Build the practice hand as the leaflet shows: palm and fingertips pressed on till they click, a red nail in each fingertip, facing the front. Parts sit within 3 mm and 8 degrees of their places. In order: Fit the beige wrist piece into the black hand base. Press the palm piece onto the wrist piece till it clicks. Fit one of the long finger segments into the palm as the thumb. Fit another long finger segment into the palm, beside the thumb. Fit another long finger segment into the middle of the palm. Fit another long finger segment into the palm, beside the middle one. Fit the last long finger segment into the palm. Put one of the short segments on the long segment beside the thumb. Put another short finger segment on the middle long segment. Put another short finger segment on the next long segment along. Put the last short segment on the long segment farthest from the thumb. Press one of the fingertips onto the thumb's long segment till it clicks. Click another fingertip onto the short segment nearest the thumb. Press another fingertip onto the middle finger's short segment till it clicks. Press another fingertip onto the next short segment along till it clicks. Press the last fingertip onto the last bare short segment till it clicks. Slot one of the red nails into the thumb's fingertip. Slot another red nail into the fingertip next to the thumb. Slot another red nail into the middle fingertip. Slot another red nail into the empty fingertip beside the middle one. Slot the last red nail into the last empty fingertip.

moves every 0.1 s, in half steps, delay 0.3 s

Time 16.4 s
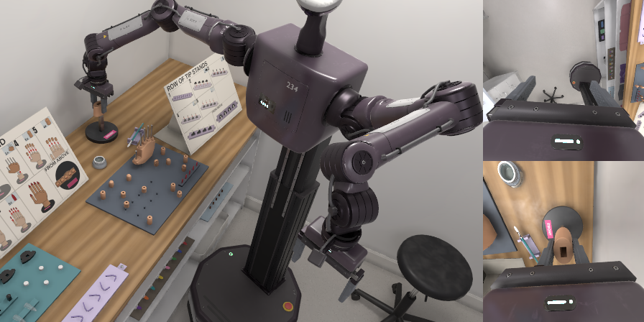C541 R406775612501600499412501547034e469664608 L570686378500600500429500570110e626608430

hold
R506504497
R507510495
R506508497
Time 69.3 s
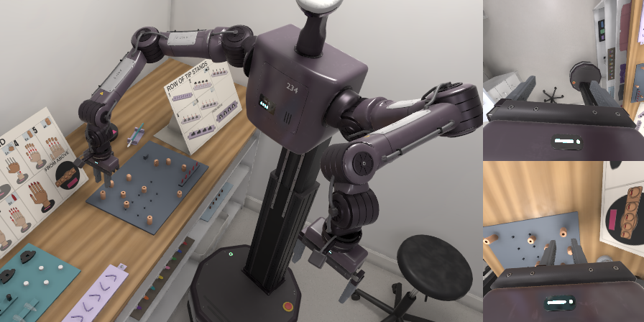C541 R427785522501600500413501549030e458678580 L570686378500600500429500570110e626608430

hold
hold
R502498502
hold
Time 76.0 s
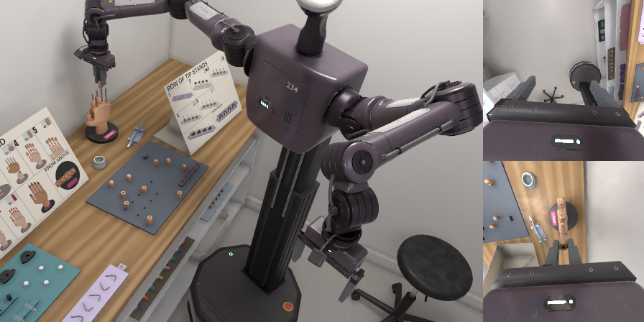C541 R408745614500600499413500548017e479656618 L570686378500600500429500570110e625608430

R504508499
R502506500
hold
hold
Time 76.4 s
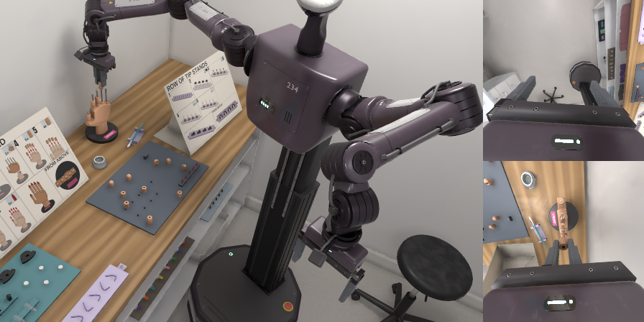C541 R408746614500600500413500549017e478656618 L570686378500600500429500570110e625608430

hold
hold
hold
R504496501
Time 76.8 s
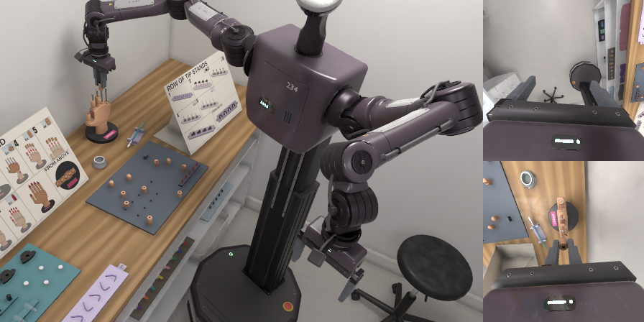C541 R408747614500600499413501548017e478656618 L570686379500600500429500570110e625608430

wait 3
R504512499
R504528499
R504540499
R504544499
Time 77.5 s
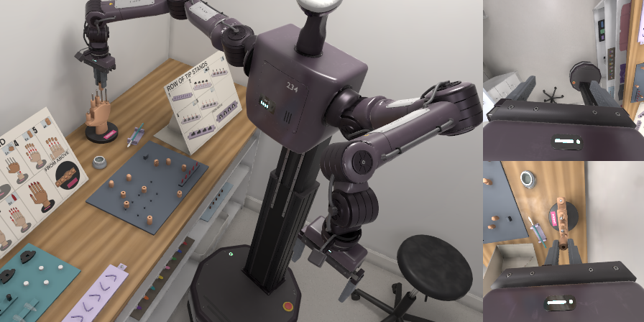C541 R408747614500600499413500548017e478656618 L570686378500600500429500570110e625608430

R504538499
R504528499
R504518499
R504510501500500500513
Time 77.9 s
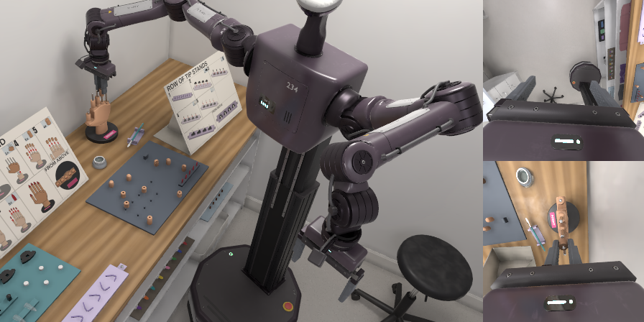C541 R408756614500600499413501549017e476657617 L570686379500600500429500570110e625608430

hold
R504500499
R504498499
hold
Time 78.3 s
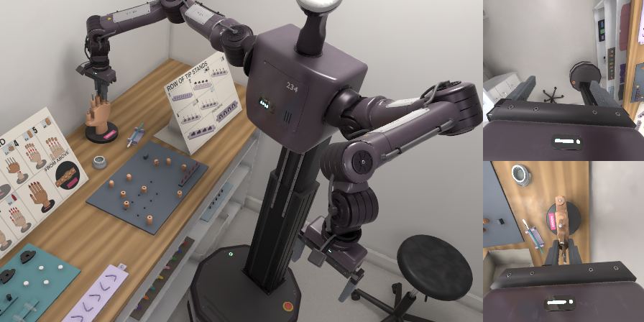C541 R408761614500600499413501549017e475659615 L570686378500600500429500570110e626608430

hold
R502478500
R502458500
R504442501
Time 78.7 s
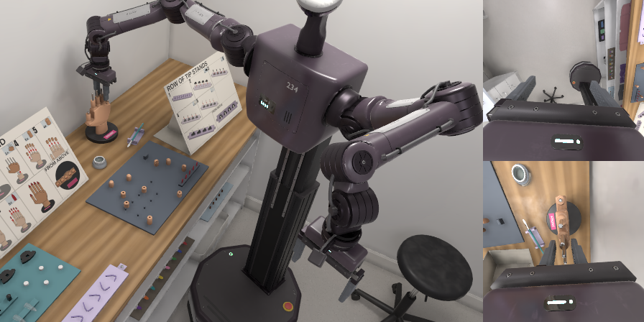C541 R408761614501600499413501549030e475659615 L570686378500600500429500570110e626608430

R507434497
R519444482
R534462465
R552482441
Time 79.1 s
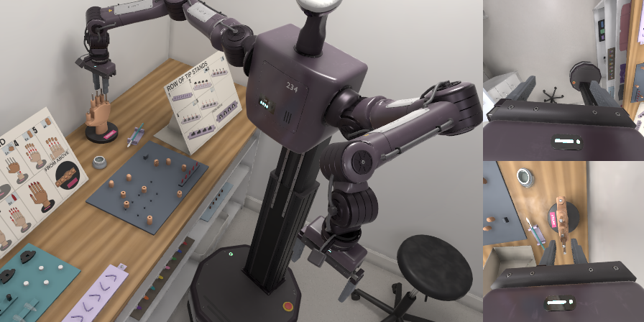C541 R408751614500600499413501549030e477657617 L570686378500600500429500570110e626608430

R570498420500500500500
R578510408
R577516402
R577522400
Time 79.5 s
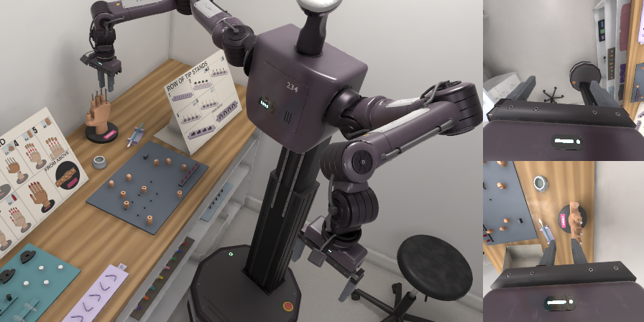C541 R417745604500600500413500548030e483653622 L570685379500600500429500570110e625608430

R575526400e489512494
R571528399500498500500e475520484
R566528396e463524476
R566530394
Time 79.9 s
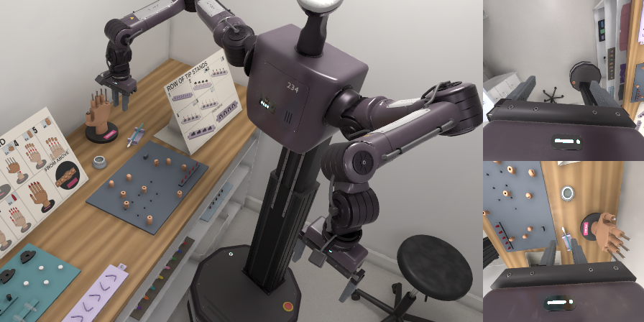C541 R434749582500600500413500549030e487651624 L570686378500600500429500570110e625608430

R561528393
R557528394
R553530390
R550532389
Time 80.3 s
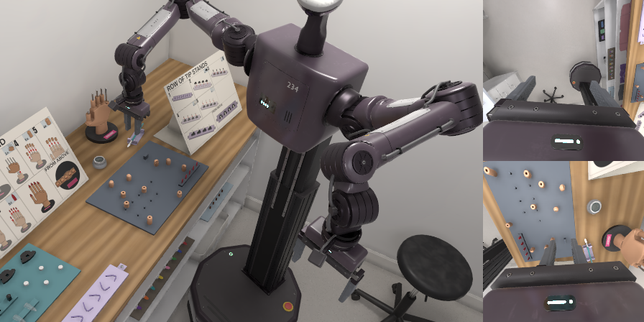C541 R446755561500600500412500548030e480656620 L570686378500600500429500570110e625608430

R548534389
R544536390
R540540391
R537548393
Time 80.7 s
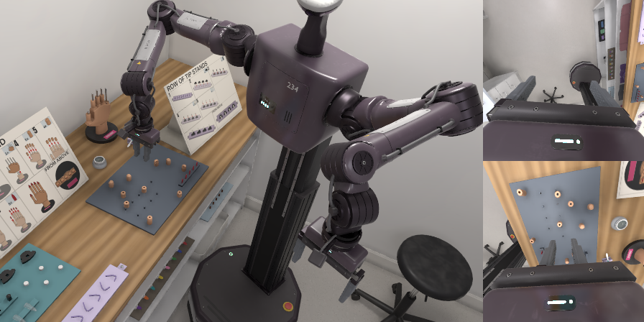C541 R459763533500600500412500548030e466665604 L570686378500600500429500570110e626608430

R534554402
R526556424
R517554448e502530435
R509546472
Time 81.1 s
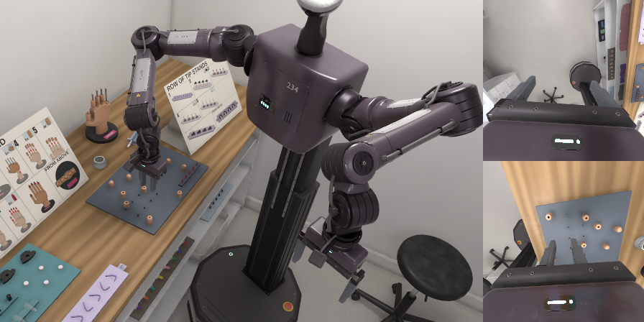C541 R468773509500600501412500548030e457677580 L570686378500600500429500570110e626608430

R504536489
R502526500
R498516502
hold
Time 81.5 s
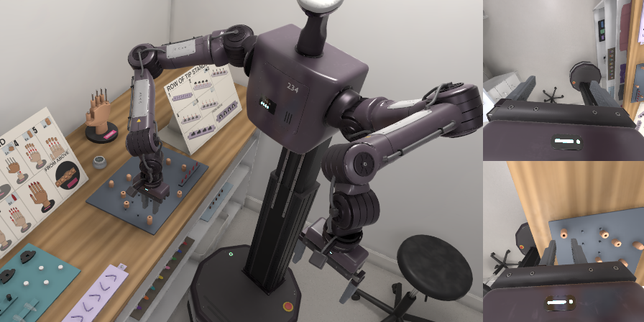C541 R471784498500600501412500548030e457685565 L570686378500600500429500570110e626608430

hold
hold
hold
hold
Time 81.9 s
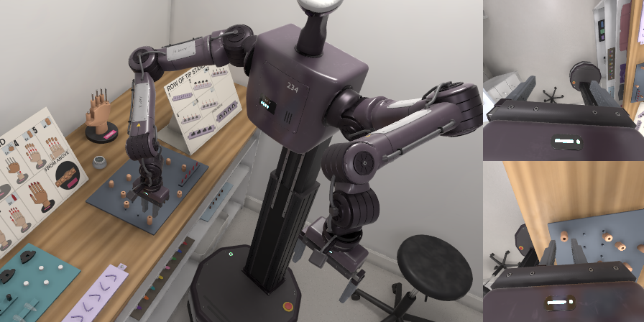C541 R471788498500600500412500548030e458687564 L570686378500600500429500570110e626608430

R499500504
hold
R501500504
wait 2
R500514502
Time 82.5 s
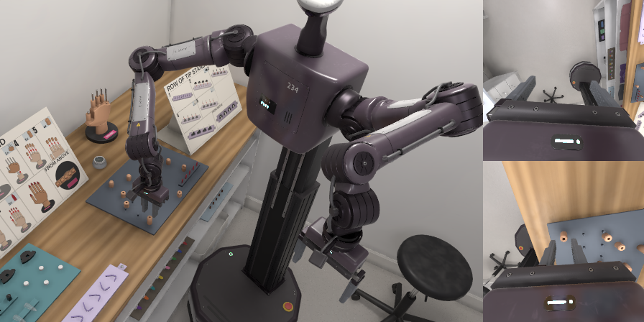C541 R471788498500600500412500548030e458687564 L570686378500600500429500570110e626608430

R500530502
R500534502
R500530502
R502522502
R500514502
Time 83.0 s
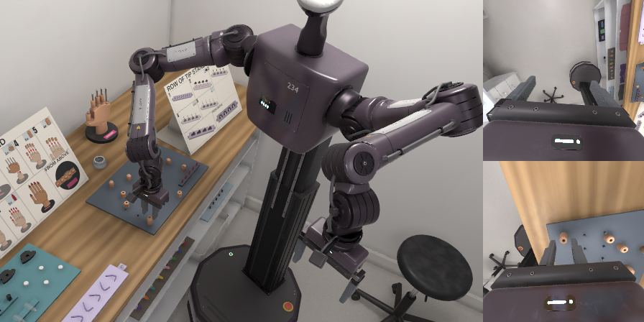C541 R471792498500600500412500548030e459688563 L570686378500600500429500570110e626608430

R500506502
hold
hold
R500498502498500500470
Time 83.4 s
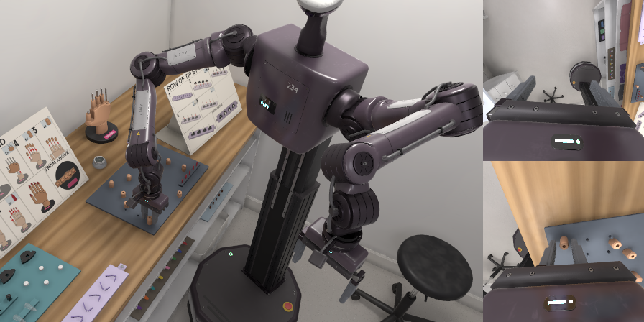C541 R471797498500600500412500548030e460690562 L570686378500600500429500570110e626608430

hold
R500500502500500500500
hold
hold
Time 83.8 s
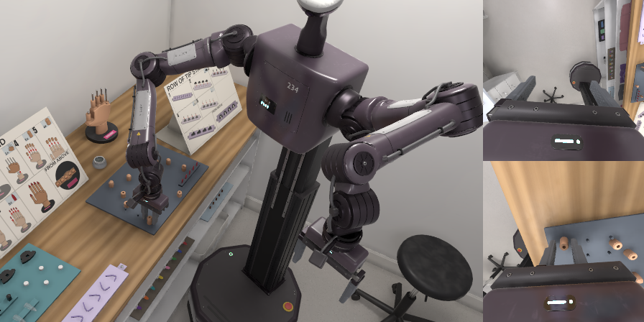C541 R471797498500600500412500548030e460690562 L570686378500600500429500570110e626608430

hold
hold
hold
R501480504
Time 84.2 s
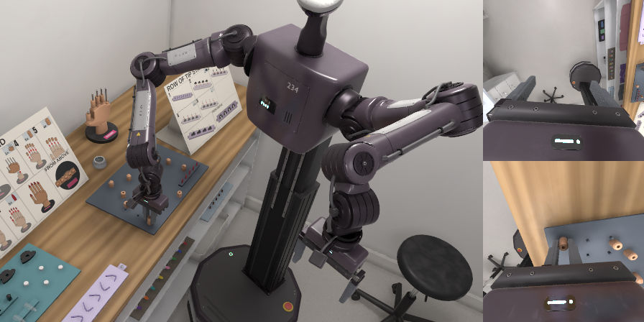C541 R471797498500600500412500548017e460691562 L570686378500600500429500570110e626608430

R499458504
R489434508
R479416520
R458410536
R441414552
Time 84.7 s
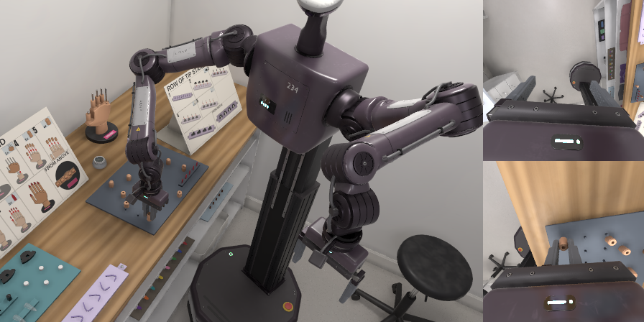C541 R470791498500600500412500548017e459689564 L570686378500600500429500570110e626608430

R427430567
R419446576
R418458583
R419464587
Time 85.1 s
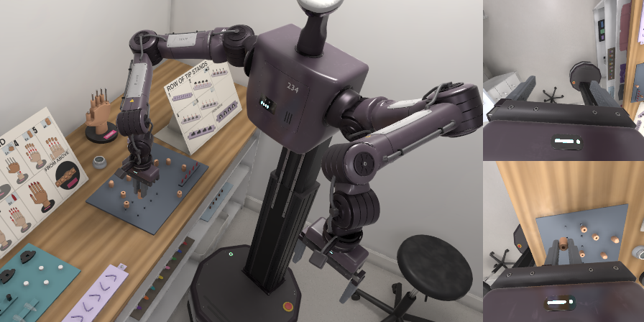C541 R459772507500600499412500548017e457678575 L571686378500600500429500570110e626608430

R422470592
R424472596
R431474598
R438472601
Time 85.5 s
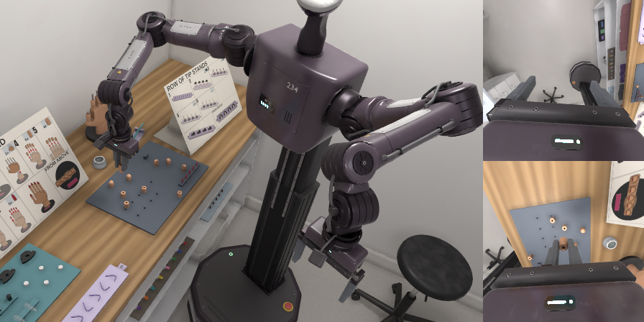C541 R441763526500600500412500548017e460670591 L570686378500600500429500570110e626608430

R442470604
R449466607
R458464612
R466462612
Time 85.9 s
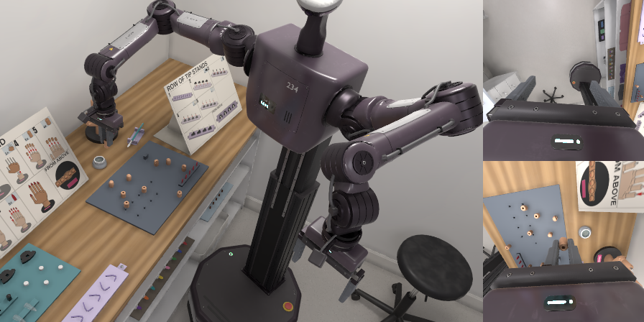C541 R425757548500600499412500548017e466664603 L570686378500600500429500570110e626608430

R472462613
R477460614
R481460617e523492524
R487464616e522496518
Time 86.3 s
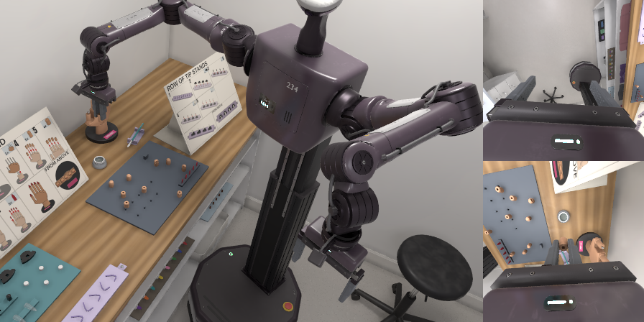C541 R416749573500600499412500548017e473659613 L570686378500600500429500570110e626608430

R491472616e519490515
R495480613502502500500e511478506
R500494596e504476501
R501510571e500484498
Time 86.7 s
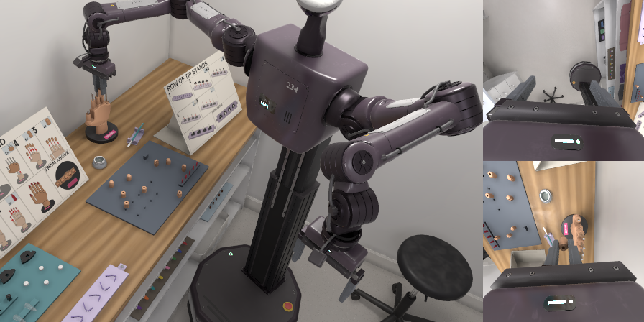C541 R411741599500600499412500548017e479656619 L570686379500600500429500570110e626608430

R501522540e495492495
R503528518
R503522506
R504512501
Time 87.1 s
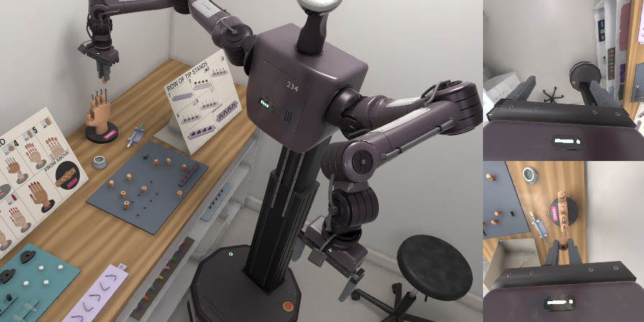C541 R410741617500600500413500548017e481652620 L570685379500600500429500570110e625608430

R504504499
R504500501
hold
R504498499
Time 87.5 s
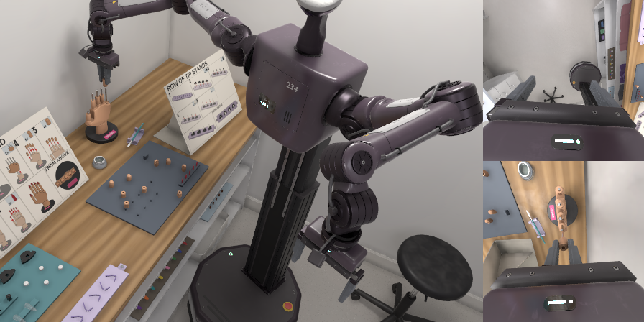C541 R410746619500600500412500548017e480652619 L570686378500600500429500570110e625608430

hold
R504502497
R504506497498498502500
R504508497
R504506499
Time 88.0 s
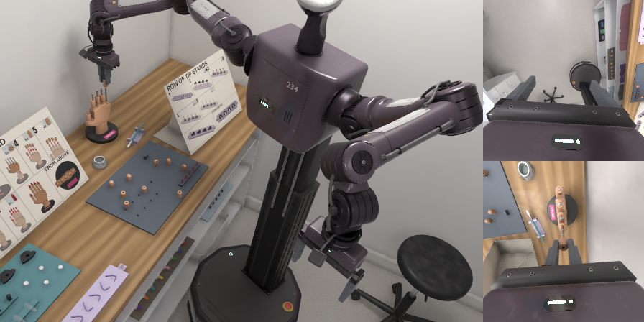C541 R410747619500600500413500549017e480652619 L570686378500600500429500570110e626608430

R504504499
R504506501
R504508499
R504508499
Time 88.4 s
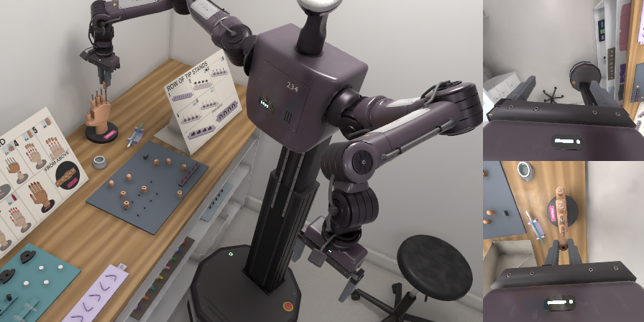C541 R410749619500600499412500548017e480652620 L570686379500600500429500570110e626608430

hold
hold
R504498499
hold
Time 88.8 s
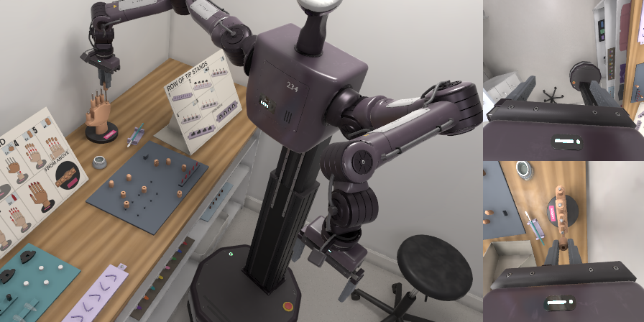C541 R411750619500600500412500548017e480652619 L570686379500600500429500570110e625608430

hold
hold
R502512500
R502528500
R504540499
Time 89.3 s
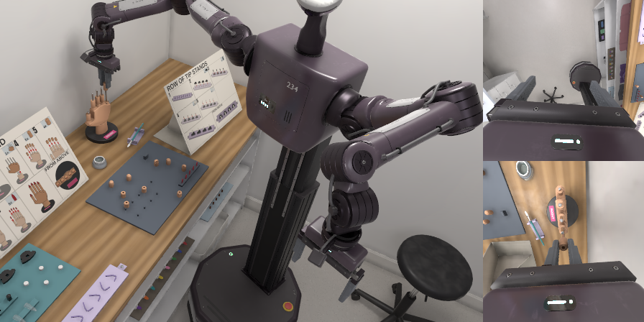C541 R411750619499600500412500548017e480652619 L570686378500600500429500570110e626608430

R504544499
R504538499
R504528499
R504516499
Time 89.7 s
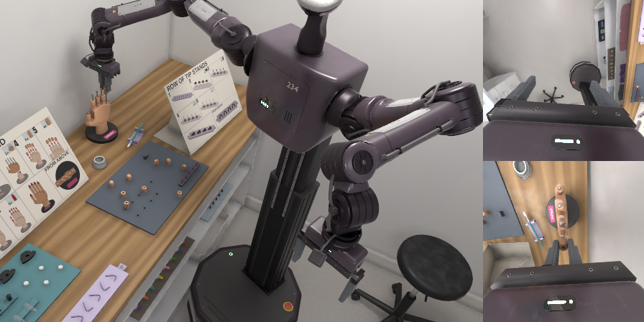C541 R411755619500600499412500548017e478654618 L570686378500600500429500570110e625608430

R504510499500500500513
hold
hold
hold
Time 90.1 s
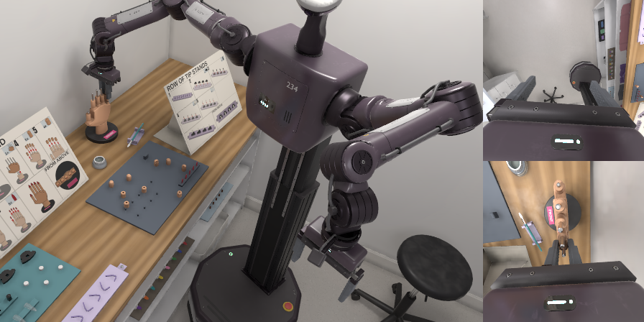C541 R411763619500600500412500548017e476656617 L570686378500600500429500570110e626608430

hold
hold
hold
hold
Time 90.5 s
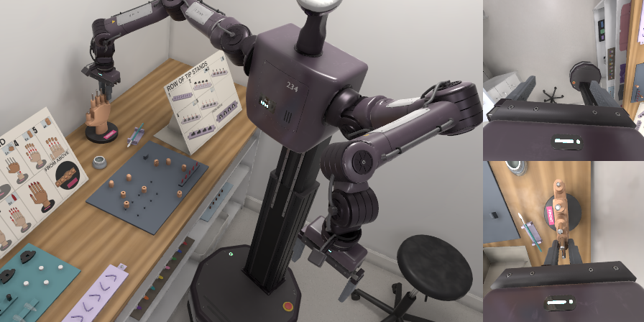C541 R411764619500600500412500548025e476656616 L570686379500600500429500570110e626608430

hold
R502498500
R504498497
hold
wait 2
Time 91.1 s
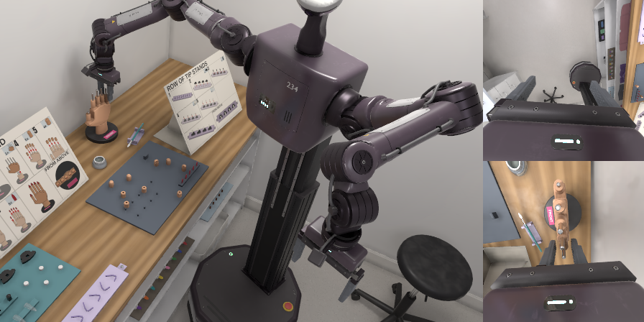C541 R411764619500600499412500548030e476656616 L570686379500600500429500570110e626608430

R504480501
R504458501
R502436500
R505424495
R515432483
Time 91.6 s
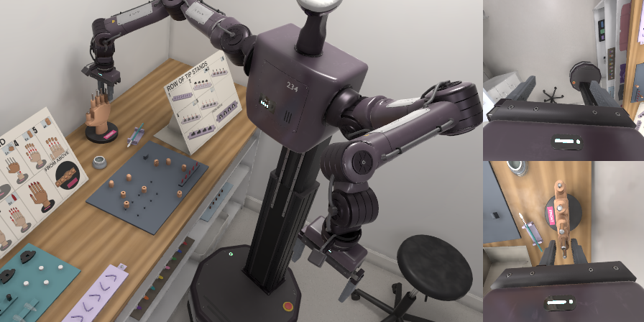C541 R411763619500600500412500548030e477656617 L570686378500600500429500570110e626608430

R528452466e526484518
R544478443e528488519
R556502420e523494516
R560524407e512498508
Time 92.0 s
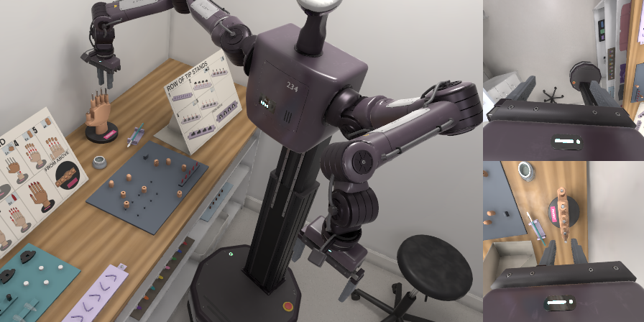C541 R412748617500600500412500548030e481650620 L570685379500600500429500570110e626608430

R561536401
R558544399
R552548399
R548550397
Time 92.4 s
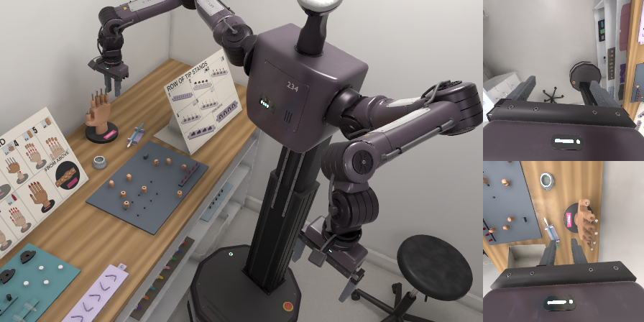C541 R423748601499600500412500548030e487648624 L570686379500600500429500570110e625608430

R543550394
R537550393
R529550393
R524552392
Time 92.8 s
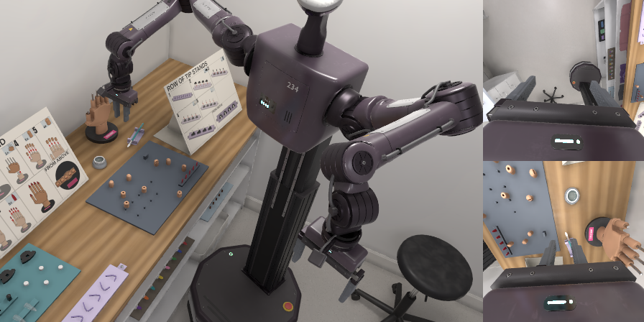C541 R434759578500600500412500548030e482651621 L570686378500600500429500570110e625608430

R522552392
R517554395
R512554400
R511550417
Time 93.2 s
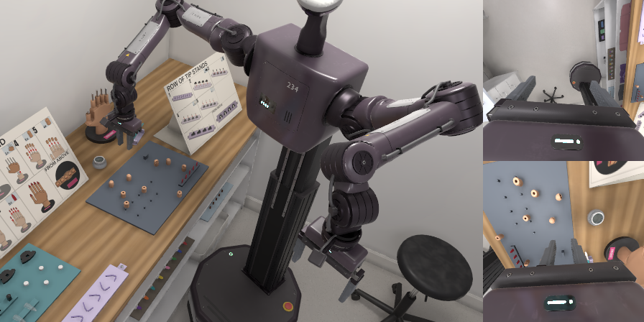C541 R440769557500600500412500548030e470663610 L570686378500600500429500570110e626608430

R507542440e478536435
R503536463e487528452
R500528478e494522469
R503522493
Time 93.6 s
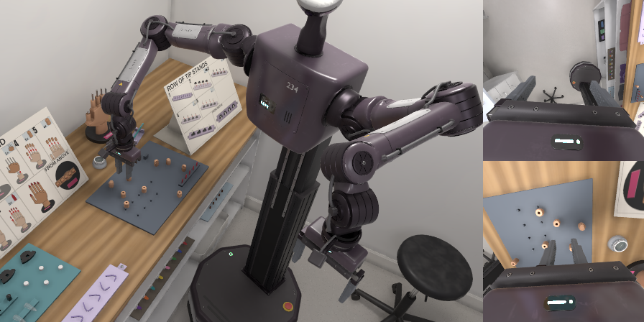C541 R443783531500600500412500548030e462676593 L570686378500600500429500570110e626608430

R502514500
R502506502
hold
hold
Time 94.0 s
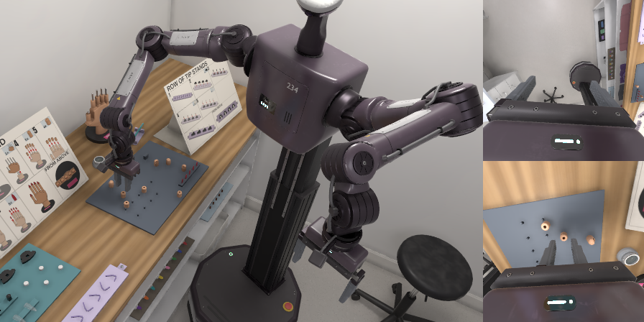C541 R444790525500600500412500548030e460680586 L570686378500600500429500570110e626608430

hold
hold
hold
R500498502
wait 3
R500514502
R500530502
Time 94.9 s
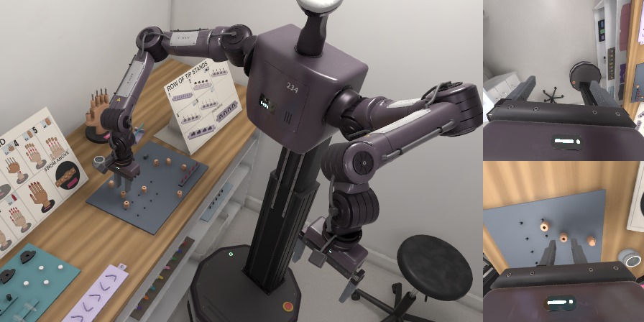C541 R444791525500600500412500548030e460681586 L570686378500600500429500570110e626608430

R502534502502500500500
R502530500
R502522502
R502512502
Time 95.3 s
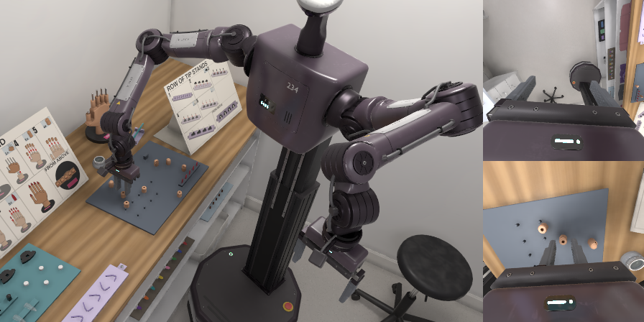C541 R443794526500600500412500548030e460682585 L570686378500600500429500570110e626608430

R502504502
R502500502
R502500502500500500470
hold
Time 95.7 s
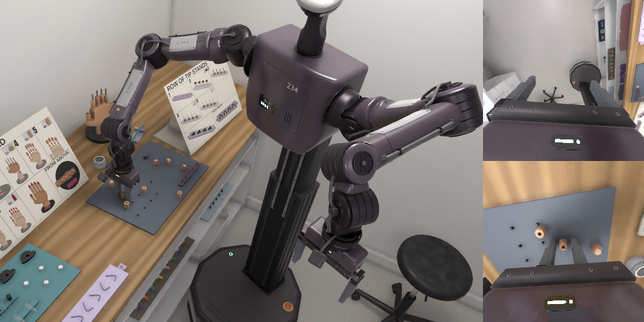C541 R443800525500600501412500548030e461685583 L570686378500600500429500570110e626608430

hold
hold
hold
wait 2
R500498502
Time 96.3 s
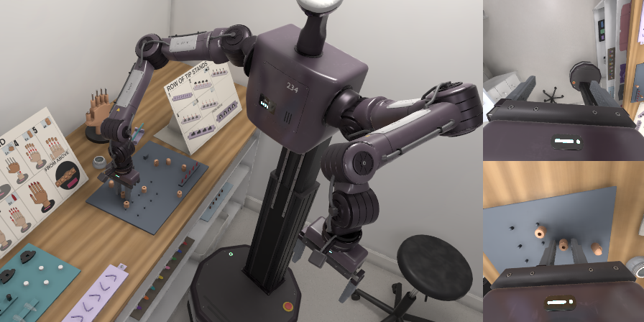C541 R444800525500600501412500548030e461685582 L570686378500600500429500570110e626608430

hold
hold
hold
R500482502
R493462507
